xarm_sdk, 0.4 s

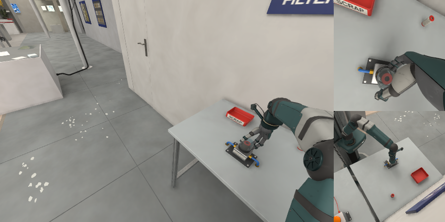R 591 64 95, -36 48 -80, 48 -64 -60, 77, tips 15 1 125, 21 93 125, 4 93 126. Base. Camera 16 215 626, 69 39 -61, 49 -87 0
arm.set_servo_cartesian([591.1, 64.2, 94.7, -142.9, 0.1, 36.8])
arm.set_gripper_position(685)
arm.move_thumb(15.2, 0.6, 124.8)
arm.move_index(20.9, 93.0, 125.3)
arm.move_middle(4.1, 93.0, 125.7)
base.move(0.0, 0.0, 0.0)

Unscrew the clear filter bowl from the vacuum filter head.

arm.set_servo_cartesian([588.0, 64.0, 94.1, -143.0, 0.0, -16.8])
arm.set_gripper_position(681)
arm.move_thumb(15.1, 0.6, 124.9)
arm.move_index(20.9, 92.9, 125.3)
arm.move_middle(4.1, 92.7, 125.7)
